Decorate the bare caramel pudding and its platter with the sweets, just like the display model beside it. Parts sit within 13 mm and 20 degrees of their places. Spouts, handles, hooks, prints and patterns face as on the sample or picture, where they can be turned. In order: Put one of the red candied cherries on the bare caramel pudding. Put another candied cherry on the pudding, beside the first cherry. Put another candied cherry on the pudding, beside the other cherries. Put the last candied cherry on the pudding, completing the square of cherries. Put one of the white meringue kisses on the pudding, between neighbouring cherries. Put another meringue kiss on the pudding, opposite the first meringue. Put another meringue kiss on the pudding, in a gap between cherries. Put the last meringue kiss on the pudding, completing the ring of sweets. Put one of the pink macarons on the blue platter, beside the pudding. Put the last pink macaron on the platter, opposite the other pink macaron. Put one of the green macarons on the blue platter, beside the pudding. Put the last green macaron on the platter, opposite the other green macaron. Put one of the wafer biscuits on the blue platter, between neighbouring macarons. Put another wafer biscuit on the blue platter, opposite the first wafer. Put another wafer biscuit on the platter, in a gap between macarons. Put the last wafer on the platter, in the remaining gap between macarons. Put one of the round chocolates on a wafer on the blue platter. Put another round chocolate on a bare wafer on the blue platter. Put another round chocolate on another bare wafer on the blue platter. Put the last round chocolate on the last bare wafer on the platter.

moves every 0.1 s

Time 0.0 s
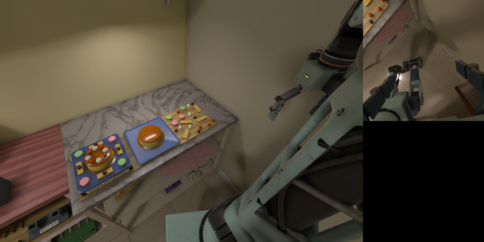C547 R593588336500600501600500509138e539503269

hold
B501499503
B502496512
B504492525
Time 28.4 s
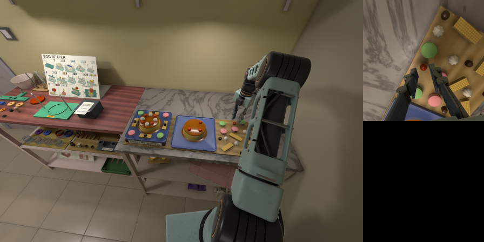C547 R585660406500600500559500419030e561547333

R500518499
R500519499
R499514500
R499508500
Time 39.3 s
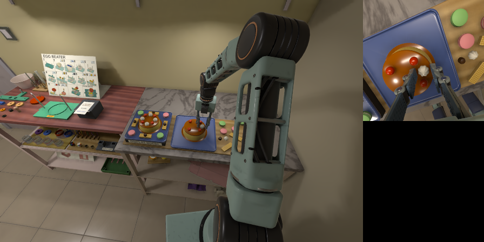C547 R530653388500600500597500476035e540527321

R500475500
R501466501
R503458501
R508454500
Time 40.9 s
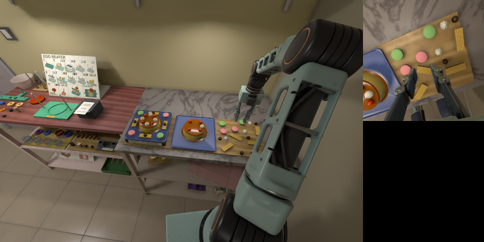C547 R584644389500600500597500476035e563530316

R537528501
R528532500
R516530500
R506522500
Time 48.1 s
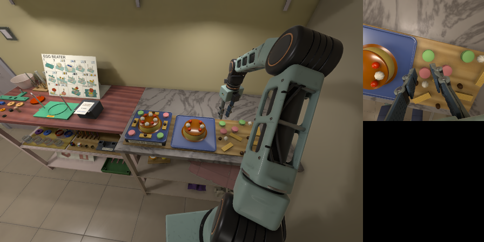C547 R564645399499600500592501539035e558533322

R552510508500483499500
R550511508500484500500
R550511508501484500500
R551512508501484500500
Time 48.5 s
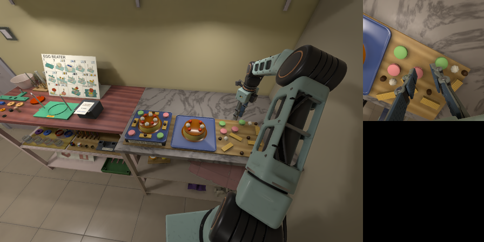C547 R584650402499600500582501558035e570542324

R550512508501484500500
R548514508500483499500
R543515508500484499500
R532515505501485499500
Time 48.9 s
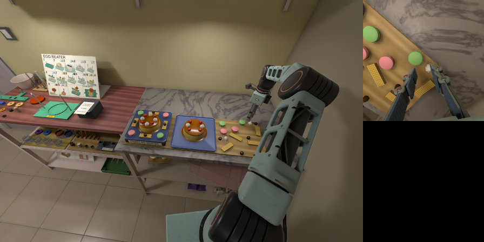C547 R604655405500600499565501576035e579556327

R520513503501488500500
R509508501500493500500
hold
hold
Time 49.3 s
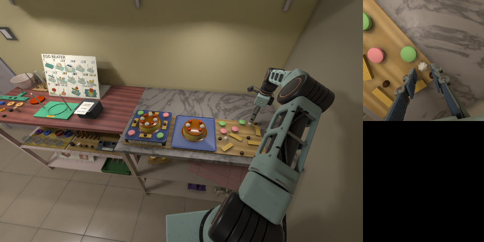C547 R610659406499600499556501583035e582562328

R500499501501500499500
hold
R500500500
R499501499
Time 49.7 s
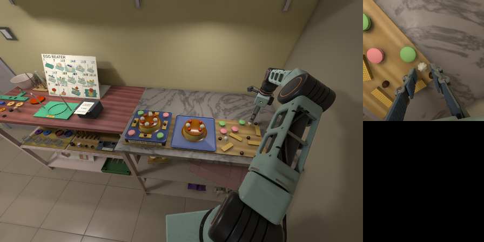C547 R610659406500600500556500583035e582561328

R499509499
R499517498
R499519498
R500514499
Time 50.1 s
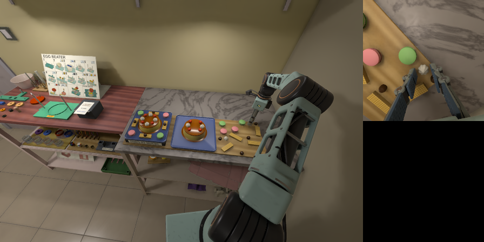C547 R609665406500600500556500583035e582563328

R500508500
R500504501
hold
hold
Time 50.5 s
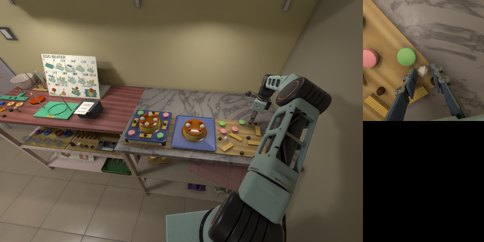C547 R609667406500600500556500583035e582564329

R500500500500500500490
hold
hold
hold
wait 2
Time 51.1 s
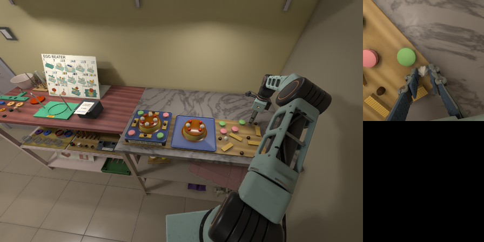C547 R609667406500600500556500583025e582564329

R500493500
R499484500
R493476499500498500500
R484473498500496500500e498480493
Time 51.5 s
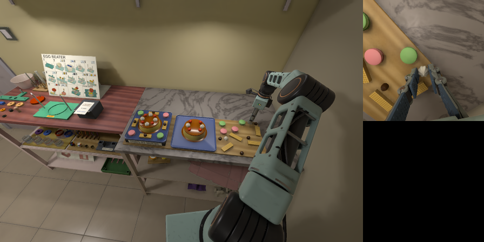C547 R608661406500600500555500584025e581560328

R468477498500495500500e492474492
R454483497500495500500
R446487496499494500500
R445489496499494500500
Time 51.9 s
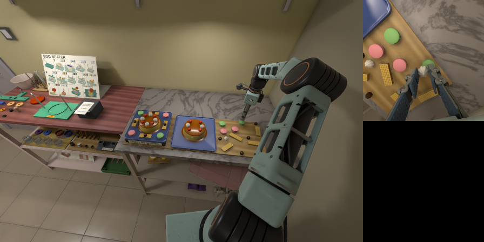C547 R591653404501600500548499588025e576548325

R446491496500494501500
R445491496500494501500
R445491496499494500500
R446492496499494500500
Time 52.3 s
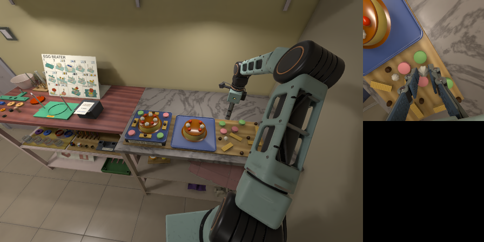C547 R567649403501600500540500592025e566540324

R446493496500494501500
R446493496500494501500
R446495496500494500500
R446497496500494500500e481496504
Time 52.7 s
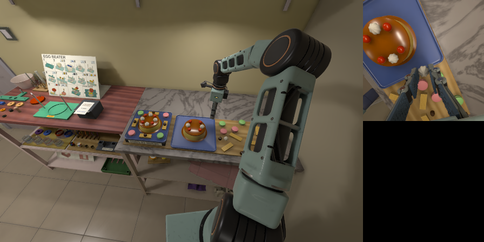C547 R543646401500600501531499595025e556535325

R447501496499494501500
R453504497499494501500
R466510497500494500500
R480513498500496500500
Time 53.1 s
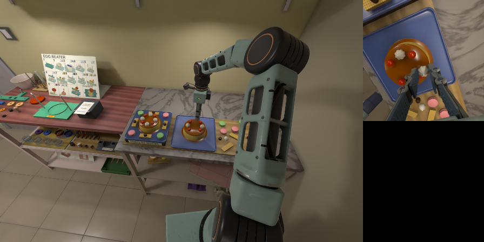C547 R523648400501600500523500597025e549535328

R492509499500498501500
hold
R500499500
hold
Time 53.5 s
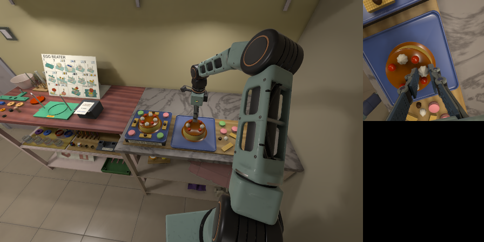C547 R521650400500600500521500598025e548536329

hold
hold
R500506501
R499512501
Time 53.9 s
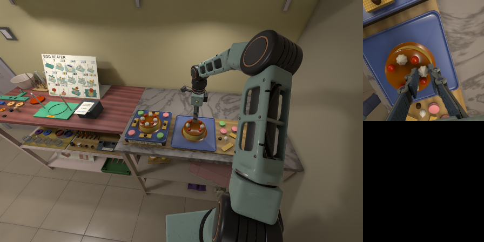C547 R521652400500600500521500598025e548537329

R499511501
R500505500500500500509
R501501500
hold
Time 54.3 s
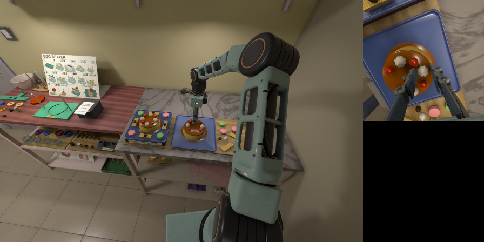C547 R521654400500600500521500598034e548538330

hold
R500500500
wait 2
R500493500
R501485500
R505475498500504500500
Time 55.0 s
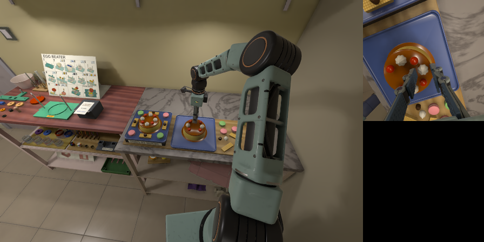C547 R521651400500600500521500598034e548537329

R511472494500508500500
R526482485500511500500
R541497478500513500497
R549508475500513500500
